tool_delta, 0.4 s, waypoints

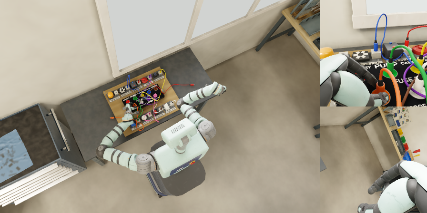R 582 1635 695, 16 97 -20, 79 0 61, 11, tips 13 23 104, 13 55 105, 5 37 62. L -76 1808 646, 52 72 46, 64 3 -77, 5, tips 16 -28 104, 14 -54 106, 6 -38 52. Base. Camera 2694, 7 94 33, 100 -7 0

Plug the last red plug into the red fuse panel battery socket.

R500500500t500500500i499501500m500500500 L501500497500500500505t497505500i499498499m499501509
